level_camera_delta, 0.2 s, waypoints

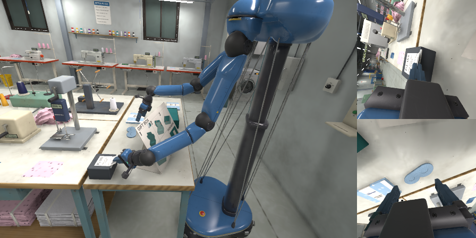R -244 547 1105, -36 93 0, -20 -8 -98, 94. L -285 595 680, -80 45 40, 50 87 2, 0. Base. Camera 1487, 3 44 90, 100 -7 0

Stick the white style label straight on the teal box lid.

R500500500499500500500 L500470500500501499499 B500501500
